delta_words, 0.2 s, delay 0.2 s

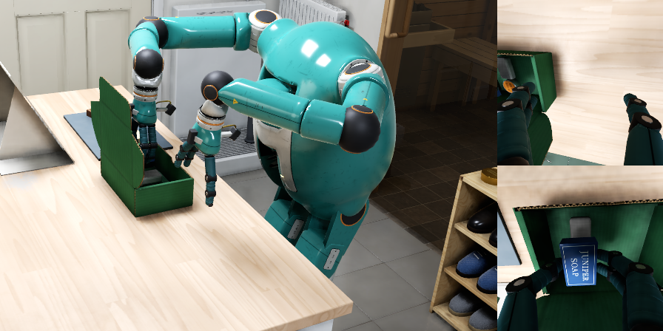R -217 813 1666, -8 100 -5, 50 0 -86, 43, tips 0 -31 145, 12 29 146, -12 29 147. L -61 766 1452, -16 98 9, 47 16 -87, 126, tips 0 75 145, 12 -74 147, -12 -74 146. Base. Camera 900, 3 44 89, 100 -7 0

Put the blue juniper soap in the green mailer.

R down 41 near 1 tipaway 0 close 15t500514497i500490498m500490497 L right 0t500500500i500500500m500500500 B500500500
